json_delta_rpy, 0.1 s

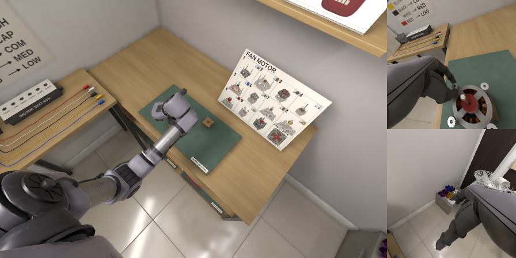R 402 -362 246, 31 13 -94, 38 -92 0, 96, tips 15 -12 123, 26 105 124, 5 106 125, -16 106 122, -40 102 103. L 446 444 102, 21 1 -98, 40 -91 8, 2, tips 15 -35 123, 22 -60 124, 5 -44 72, -11 -40 64, -27 -38 58. Base. Head 43 63. Camera 206 43 833, 33 31 -89, 68 -73 0

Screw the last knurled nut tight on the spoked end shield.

{"left": {"position": {"x": 0.3, "y": 0.5, "z": -0.1}, "rotation": {"roll": -0.1, "pitch": 0.0, "yaw": -10.3}, "grip": 0.00, "middle": {"middle_x": 0.0, "middle_y": -0.2, "middle_z": -1.5}, "ring": {"ring_x": 0.0, "ring_y": 0.1, "ring_z": -1.5}}}
